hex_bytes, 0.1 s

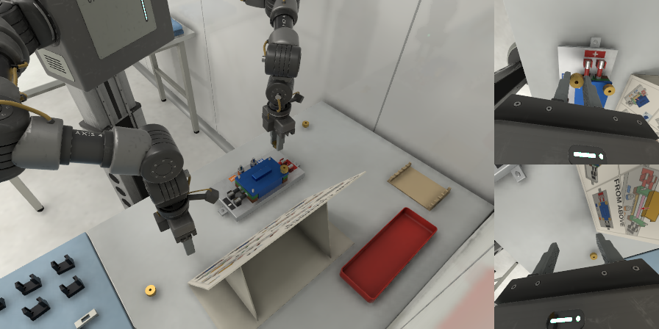R -169 675 393, 0 100 0, 47 0 -88, 71. L 77 692 732, 0 100 1, 48 0 -88, 24. Base. Camera 797, -2 73 68, 100 2 0

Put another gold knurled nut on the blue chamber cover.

8008008008008008005B677C82D816800802767FFF800800800
